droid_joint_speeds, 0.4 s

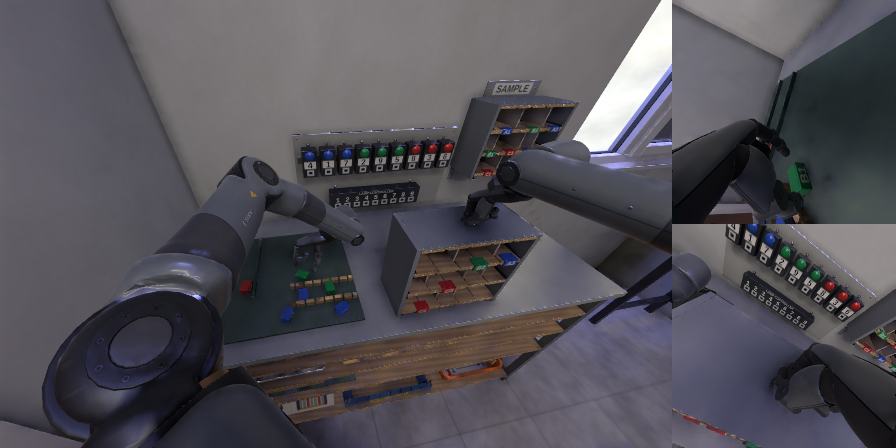R joints 100 32 -89 66 104 -57 15, 687 35 280, -14 -7 -99, 76 63 -16, 0, tips 37 65 99, 25 44 64, 6 40 65, -13 37 59. L joints 82 59 -120 77 100 -95 132, 470 453 54, -48 -10 -87, 37 -92 -10, 33, tips 17 -12 123, 27 -80 125, 6 -44 75, -13 -40 67. Torso joints 725. Base. Head 37 38. Camera 112 51 643, 63 47 -61, 60 -80 0

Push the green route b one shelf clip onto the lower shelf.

[0.00, 0.00, 0.00, 0.00, 0.00, 0.00, 0.00, 1.00, 0.000, 0.000, 0.000, 0.000, 0.000, 0.000, 0.000, 0.000, 0.000, 0.000, 0.000, 0.000, -0.11, -0.08, 0.01, -0.07, -0.02, 0.07, 0.02, 0.65, 0.000, 0.000, 0.000, 0.000, 0.000, 0.000, 0.000, 0.000, 0.000, 0.000, 0.000, 0.000, 0.000, 0.000, 0.000, 0.000, 0.00, 0.00]
